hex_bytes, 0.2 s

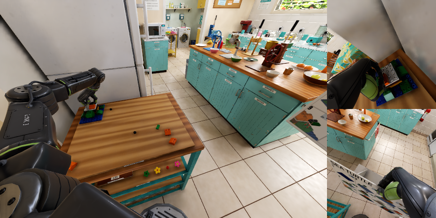R 641 72 135, -35 91 23, 93 32 18, 0, tips 14 40 124, 19 53 126, 4 54 126, -13 52 122, -27 52 109. L -463 442 542, -1 100 2, 95 0 30, 0, tips 18 -41 104, 21 -51 105, 7 -44 64, -10 -41 57, -21 -40 52. Base. Head 24 41. Camera 1362, 0 66 75, 100 0 0

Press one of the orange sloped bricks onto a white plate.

8027FC800800800800FEC8008008008008008008008008008008008008008008007FF7FB7F7800800800FFF8008008008008008008008008008008008007FB7F37F6800800800800800
